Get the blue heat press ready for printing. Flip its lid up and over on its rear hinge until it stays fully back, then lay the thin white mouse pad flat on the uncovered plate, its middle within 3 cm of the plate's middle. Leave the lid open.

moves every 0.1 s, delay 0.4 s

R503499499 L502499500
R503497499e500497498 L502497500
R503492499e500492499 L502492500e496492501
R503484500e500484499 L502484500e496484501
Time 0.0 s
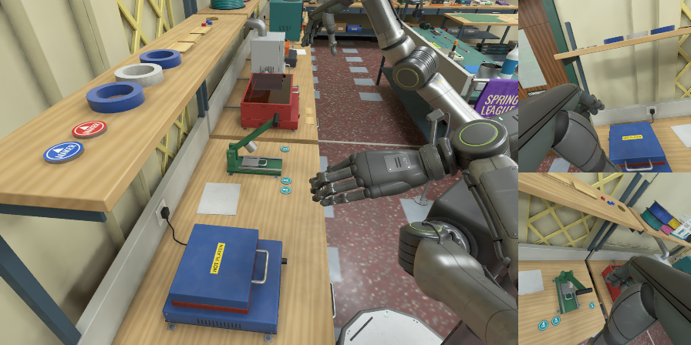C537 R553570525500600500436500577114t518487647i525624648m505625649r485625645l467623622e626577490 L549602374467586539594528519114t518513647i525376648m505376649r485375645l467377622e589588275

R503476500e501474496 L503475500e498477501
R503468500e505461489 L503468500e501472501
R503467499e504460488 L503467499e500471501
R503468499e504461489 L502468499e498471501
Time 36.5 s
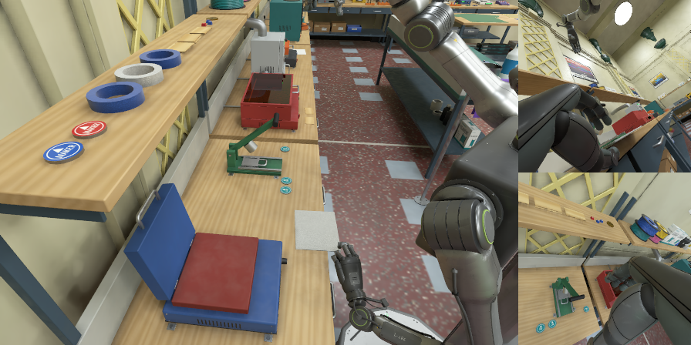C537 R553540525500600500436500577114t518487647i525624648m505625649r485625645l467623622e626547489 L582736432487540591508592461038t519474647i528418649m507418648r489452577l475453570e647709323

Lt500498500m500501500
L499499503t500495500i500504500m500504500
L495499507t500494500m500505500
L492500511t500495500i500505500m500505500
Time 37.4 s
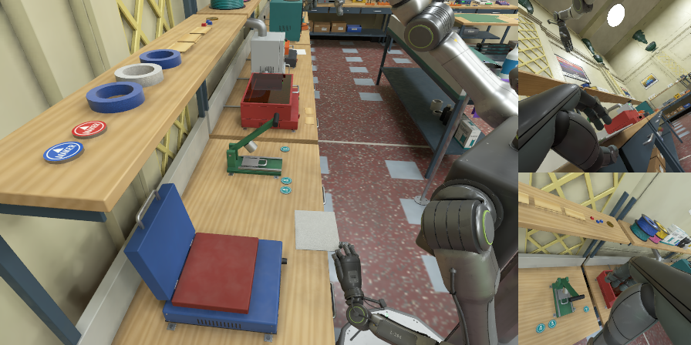C537 R553540525500600500436500577114t518487647i525624648m505625649r485625645l467623622e626547489 L584739434492543590504590457034t518470648i528417649m507418649r488452578l474453571e644711324

L493500509t500496500i500505500m500505500
L497499505t500496500i500505500m500505500
Lt500496500i500505500m500505500
Lt500496500i500505500m500505500
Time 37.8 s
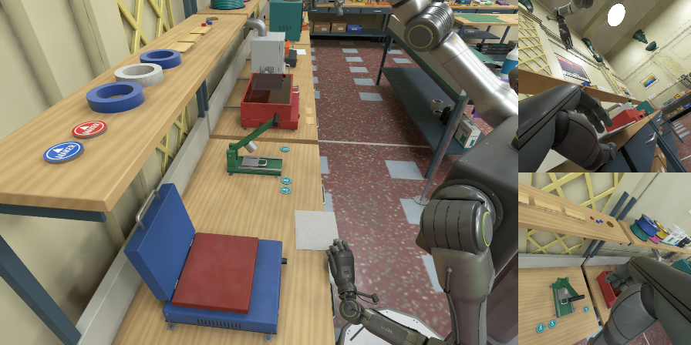C537 R553540525500600500436500577114t518487647i525624648m505625649r485625645l467623622e626547489 L580740439492543590504590457025t518466648i528422649m507423649r488452578l474453571e639714327

Lt500496500i500505500m500505500
Lt500495500i500505500m500501500
Lt500495500i500506500
Lt500499499i499502499m500502499
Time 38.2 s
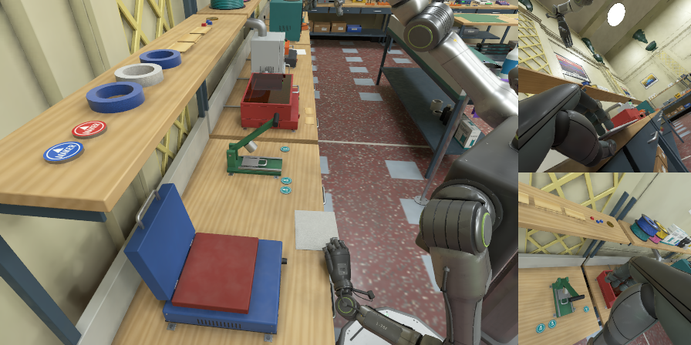C537 R553540525500600500436500577114t518487647i525624648m505625649r485625645l467623622e626547489 L577740442492543590504590457013t518461648i528429649m507430649r488452578l474453571e637715329

Lt501488495i498507497m499509496r500500498l500500498
Lt502476490i497512494m499514493r500500496l501500497
L501498500t503470487i497516493m499516492
L501493500501500500500t503472488r500500496l501499497
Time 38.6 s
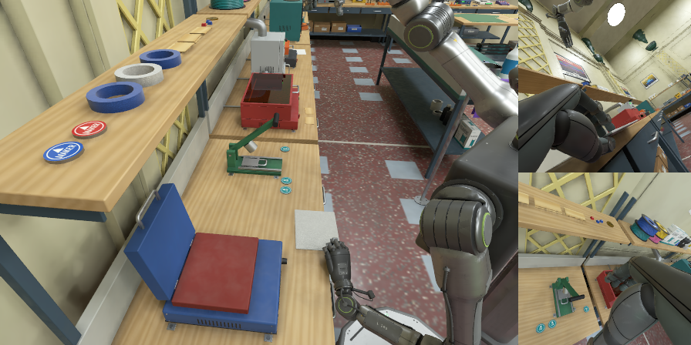C537 R553540525500600500436500577114t518487647i525624648m505625649r485625645l467623622e626547489 L577740442492543590504590457006t518457648i529433650m507432650r488452578l474453571e637715329

L501485500502500500500r500500497l501499497
L501474501504500500500r500500497
L501464502506500501500r500499497l500500497
L500455503508500501500
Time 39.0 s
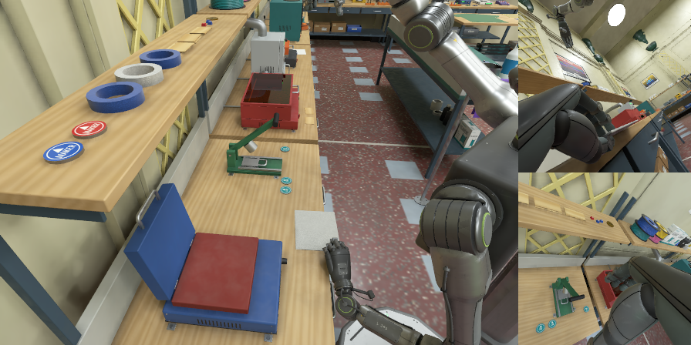C537 R553540525500600500436500577114t518487647i525624648m505625649r485625645l467623622e626547489 L577739442492543590504590458002t518454647i529435649m507434649r488452575l475453568e637715329

L497450501510500501500t503475489r500499497l500500497
L490449495509500501500m498515492r499499497l500499497
L482452487508501501500
L472458477506501501500
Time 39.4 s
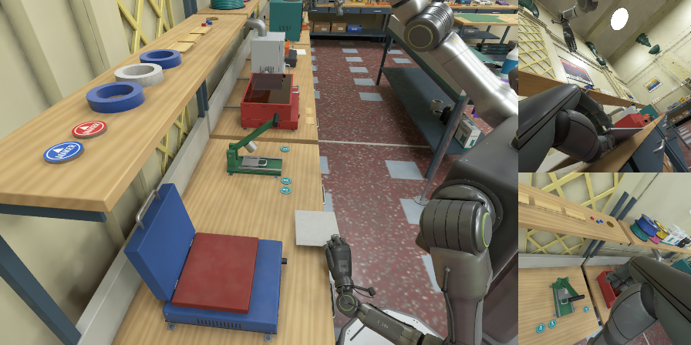C537 R552540525500600500436500577114t518487647i525624648m505625649r485625645l467623622e626547489 L577732442492539592504592462000t519452646i529435649m508435649r489452572l475452565e638715329

L463463470t503478491i495516493m499516491r500498498l500499499
L457467464
L453469461
L452471459501500500500
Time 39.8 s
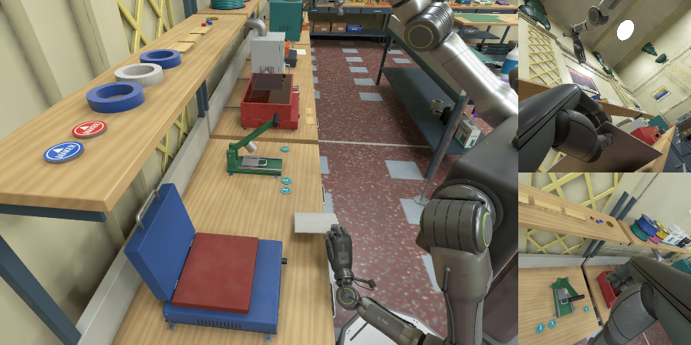C537 R553540525500600500436500577114t518487647i525624648m505625649r485625645l467623622e626547489 L574716441492529595502596471000t518450645i529435649m507434649r488451568l474451561e635715326

L452472459
L452472459
L451472460
L450473460501499500500t503480491i497518492
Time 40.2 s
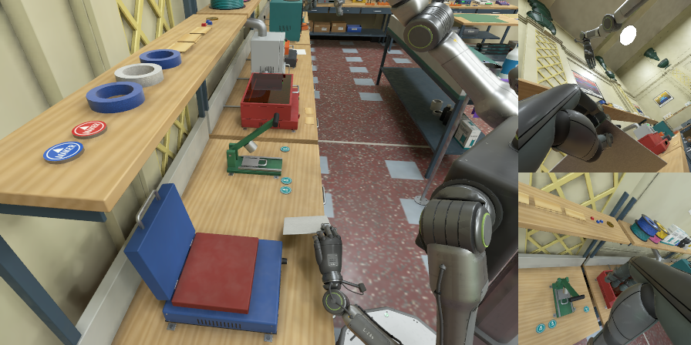C537 R552540525500600500436500577114t518487647i525624648m505625649r485625645l467623622e626547489 L560704430493527596502596473000t518449645i528434649m507435649r488449566l474450560e615711308

L449475459
L448480458501499501500
L447484458501499501500
L446490458
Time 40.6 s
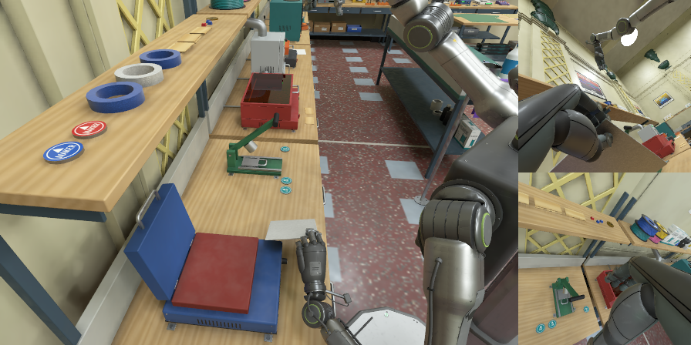C537 R552540525500600500436500577114t518487647i525624648m505625649r485625645l467623622e626548490 L544694415494527596502596473000t518449646i528434649m507435649r488449566l474450560e590695288

L445494457
L445497456501500500500
L444498456
L444498456
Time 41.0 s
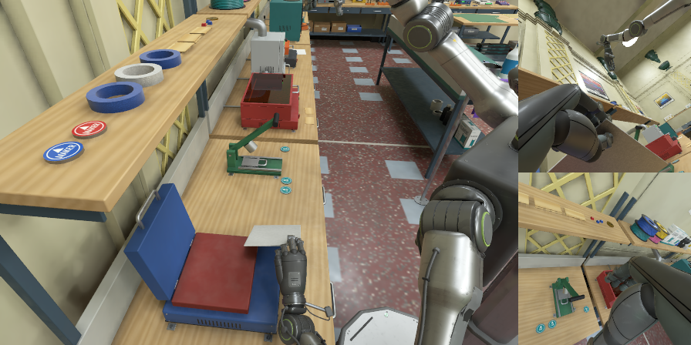C537 R552540525500600500436500577114t518487647i525624648m505625649r485625645l467623622e626548490 L527687401495527596502596473000t519450645i530434649m507435649r488449566l474450560e570674276

L445499456501500501500
L447499457t502480492i495518492
L450499460
L457499465
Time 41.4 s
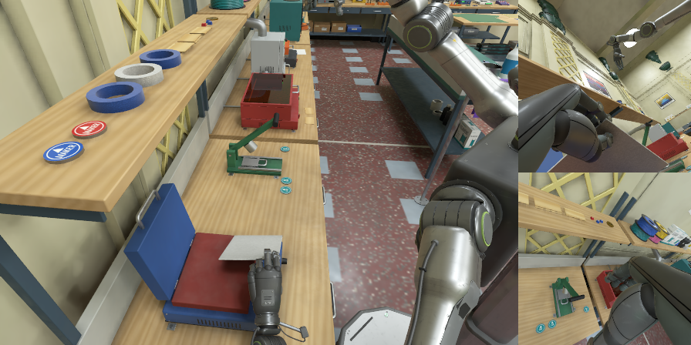C537 R552540525500600500436500577114t518487647i525624648m505625649r485625645l467623622e626548490 L509686386496526596502596474000t519450645i530434649m507435649r488449566l474450560e558660274

L466499472
L480499482
L491499491
hold
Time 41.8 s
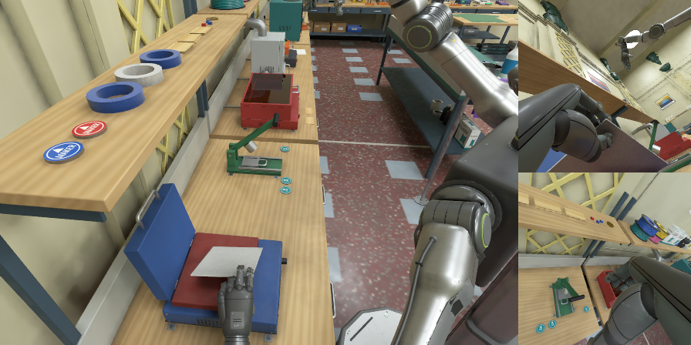C537 R552540525500600500436500577114t518487647i525624648m505625649r485625645l467623622e626548490 L491686372497526597501597474000t519450646i530435649m507435649r488449566l474450560e551656277

L501498499500500500500
hold
hold
L501503503500498501500
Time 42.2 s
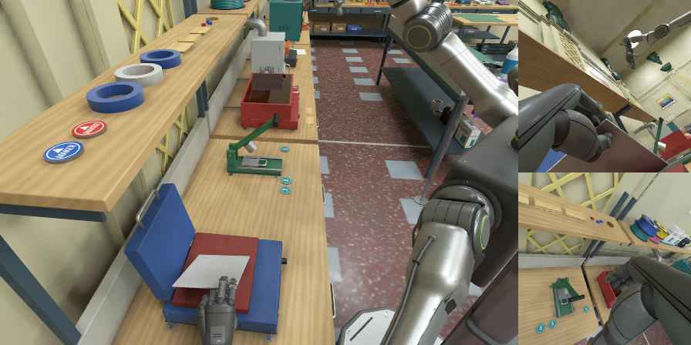C537 R552540525500600500436500577114t518487647i525624648m505625649r485625645l467623622e626548490 L482686365497526597501597474000t519450646i530435649m507435649r488449566l474450560e547657280

L500508505500497501500t502481492i494519491m499516490
L501516503
L501523498500498500500
L502529493
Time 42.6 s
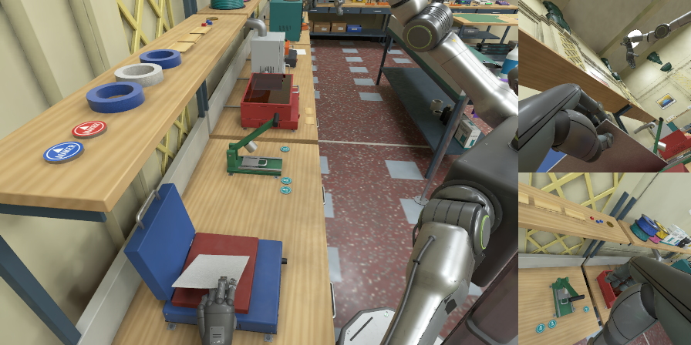C537 R553540525500600500436500577114t518487647i525624648m505625649r485625645l467623622e626548490 L482686364497526597501597474000t519450646i530435649m507435649r488449566l474450560e547657280

L502532490
L502532490
L502530492
L502526494
